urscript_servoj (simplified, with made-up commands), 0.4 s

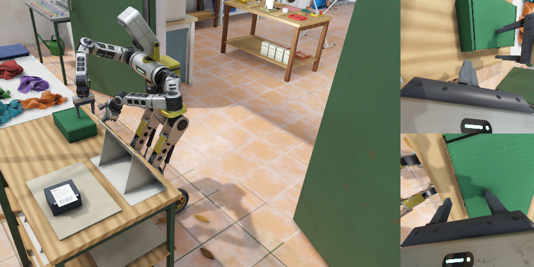R joints 112 13 -119 87 -66 69 -25, 463 -34 88, 0 0 -100, 100 -1 0, 76. L joints 104 62 -109 123 -86 44 45, 423 126 117, 29 -54 -79, -32 -83 45, 0. Torso joints 358. Base. Camera 1054 1688 1114, -54 -64 -55, -78 62 6
right: servoj([1.9546, 0.2207, -2.0808, 1.5159, -1.1478, 1.2005, -0.4422])
right: rq_move(80)
left: servoj([1.8237, 1.0761, -1.8971, 2.1511, -1.5034, 0.7627, 0.7901])
left: rq_move(255)
set_torso([0.358])
set_base([0.000, 0.000, 0.0000])

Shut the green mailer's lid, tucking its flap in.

right: servoj([1.9789, 0.2284, -2.0582, 1.5121, -1.1268, 1.2373, -0.4521])
left: servoj([1.8321, 1.0760, -1.8919, 2.1462, -1.4895, 0.7863, 0.7864])
set_base([0.000, 0.000, 0.0002])
